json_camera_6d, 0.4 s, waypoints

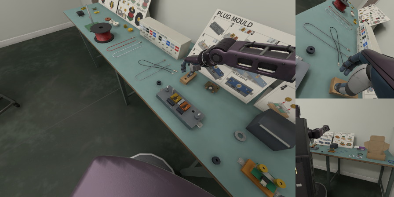R 189 -126 553, 0 53 84, -40 -77 49, 25, tips 12 21 105, 20 58 106, 6 58 105, -8 34 56, -18 33 50. Base. Camera 500, 0 -55 -83
{"arm": {"position": [0.189, -0.126, 0.553], "rotation": [-0.915, 0.340, -0.219, -0.404, -0.773, 0.488], "gripper": 0.025, "thumb": [0.012, 0.021, 0.105], "index": [0.020, 0.058, 0.106], "middle": [0.006, 0.058, 0.105], "ring": [-0.008, 0.034, 0.056], "little": [-0.018, 0.033, 0.050]}, "base": [0.000, 0.000, 0.000]}

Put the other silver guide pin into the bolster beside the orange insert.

{"arm": {"position": [0.241, -0.172, 0.585], "rotation": [-0.914, 0.337, -0.225, -0.405, -0.763, 0.503], "gripper": 0.025, "thumb": [0.012, 0.021, 0.105], "index": [0.020, 0.059, 0.105], "middle": [0.006, 0.058, 0.105], "ring": [-0.008, 0.034, 0.055], "little": [-0.018, 0.033, 0.049]}, "base": [0.000, 0.000, 0.000]}
